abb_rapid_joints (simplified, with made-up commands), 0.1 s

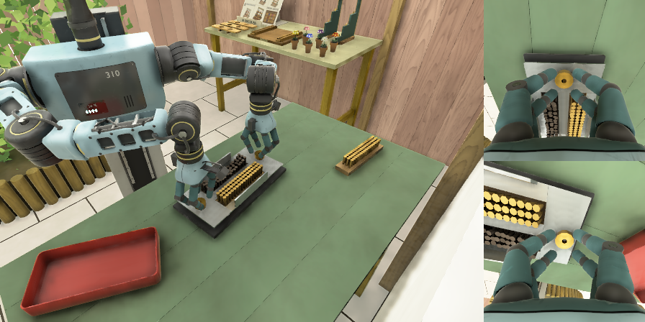R joints 85 -19 -80 56 79 -97 121, 431 163 72, -1 0 -100, 68 -73 0, 24, tips 19 -20 131, 19 20 131, -19 20 131, -19 -20 131. L joints -35 69 45 134 83 -108 -122, 311 386 71, -1 0 -100, 87 49 -1, 22, tips 19 19 131, 19 -19 131, -19 -19 131, -19 18 130. Torso joints 643. Base. Camera 916 107 582, -72 26 -64, 36 93 -3
T_ROB_R: MoveAbsJ [84.5,-18.7,-79.8,56.3,79.2,-96.9,120.8], v10, fine, tool0;
T_ROB_R: g_MoveTo 24.4;
T_ROB_R: Set_thumb [18.6,-20.2,131.1];
T_ROB_R: Set_index [18.6,20.4,131.1];
T_ROB_R: Set_middle [-18.6,20.3,131.1];
T_ROB_R: Set_ring [-18.6,-20.3,131.2];
T_ROB_L: MoveAbsJ [-35.1,69.2,45.2,133.5,83.1,-107.6,-121.9], v10, fine, tool0;
T_ROB_L: g_MoveTo 21.9;
T_ROB_L: Set_thumb [18.6,19.5,131.2];
T_ROB_L: Set_index [18.6,-18.7,130.7];
T_ROB_L: Set_middle [-18.6,-18.7,130.7];
T_ROB_L: Set_ring [-18.6,18.2,130.4];
Set_torso [642.8];
Set_base [0.0,0.0,0.0];

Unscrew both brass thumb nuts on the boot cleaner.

T_ROB_R: MoveAbsJ [82.9,-18.2,-81.7,57.2,78.6,-94.7,132.3], v100, fine, tool0;
T_ROB_R: g_MoveTo 24.6;
T_ROB_R: Set_thumb [18.6,-20.1,131.1];
T_ROB_R: Set_index [18.6,21.0,131.5];
T_ROB_R: Set_middle [-18.6,21.0,131.5];
T_ROB_R: Set_ring [-18.6,-20.9,131.5];
T_ROB_L: MoveAbsJ [-37.1,67.9,43.5,134.1,79.8,-104.9,-133.6], v100, fine, tool0;
T_ROB_L: g_MoveTo 24.6;
T_ROB_L: Set_thumb [18.6,20.5,131.7];
T_ROB_L: Set_index [18.6,-20.6,131.3];
T_ROB_L: Set_middle [-18.6,-20.6,131.3];
T_ROB_L: Set_ring [-18.6,20.2,131.3];
